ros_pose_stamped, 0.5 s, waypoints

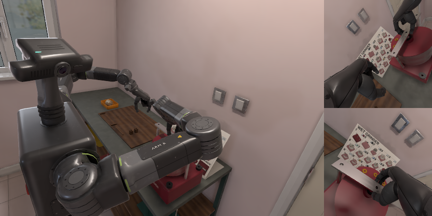R 499 18 293, -1 1 -100, 100 2 -1, 26, tips 15 27 124, 23 68 125, 6 68 125, -10 43 56, -22 42 51. L 465 269 332, 0 0 -100, -89 46 0, 29, tips 15 -16 124, 15 -77 125, 6 -44 74, -10 -40 66, -22 -39 60. Base. Camera -46 -549 812, 56 71 -43, 80 -59 8
right_pose: {position: {x: 0.4989, y: 0.0181, z: 0.2933}, orientation: {x: -0.699, y: -0.715, z: 0.001, w: 0.009}}
right_gripper: {position: 0.0262}
right_thumb: {thumb_x: 0.0146, thumb_y: 0.0266, thumb_z: 0.1241}
right_index: {index_x: 0.0231, index_y: 0.0678, index_z: 0.1253}
right_middle: {middle_x: 0.0061, middle_y: 0.0678, middle_z: 0.1249}
right_ring: {ring_x: -0.0101, ring_y: 0.0425, ring_z: 0.0560}
right_little: {little_x: -0.0221, little_y: 0.0422, little_z: 0.0509}
left_pose: {position: {x: 0.4649, y: 0.2686, z: 0.3323}, orientation: {x: 0.518, y: -0.856, z: 0.001, w: 0.000}}
left_gripper: {position: 0.0294}
left_thumb: {thumb_x: 0.0150, thumb_y: -0.0161, thumb_z: 0.1243}
left_index: {index_x: 0.0151, index_y: -0.0770, index_z: 0.1254}
left_middle: {middle_x: 0.0059, middle_y: -0.0439, middle_z: 0.0745}
left_ring: {ring_x: -0.0100, ring_y: -0.0401, ring_z: 0.0659}
left_little: {little_x: -0.0217, little_y: -0.0392, little_z: 0.0597}
base: {forward: 0.0000, left: 0.0000, turn_left: 0.000}

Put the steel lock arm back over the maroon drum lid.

right_pose: {position: {x: 0.4979, y: 0.0192, z: 0.2918}, orientation: {x: -0.699, y: -0.715, z: 0.001, w: 0.009}}
right_gripper: {position: 0.0112}
right_thumb: {thumb_x: 0.0180, thumb_y: 0.0537, thumb_z: 0.1142}
right_index: {index_x: 0.0216, index_y: 0.0537, index_z: 0.1213}
right_middle: {middle_x: 0.0056, middle_y: 0.0548, middle_z: 0.1199}
right_ring: {ring_x: -0.0106, ring_y: 0.0420, ring_z: 0.0566}
right_little: {little_x: -0.0216, little_y: 0.0418, little_z: 0.0512}
left_pose: {position: {x: 0.4650, y: 0.2686, z: 0.3323}, orientation: {x: 0.518, y: -0.856, z: 0.002, w: 0.000}}
left_gripper: {position: 0.0295}
left_thumb: {thumb_x: 0.0145, thumb_y: -0.0169, thumb_z: 0.1243}
left_index: {index_x: 0.0149, index_y: -0.0768, index_z: 0.1253}
left_middle: {middle_x: 0.0058, middle_y: -0.0439, middle_z: 0.0744}
left_ring: {ring_x: -0.0100, ring_y: -0.0402, ring_z: 0.0658}
left_little: {little_x: -0.0215, little_y: -0.0392, little_z: 0.0597}
base: {forward: 0.0000, left: -0.0001, turn_left: 0.000}
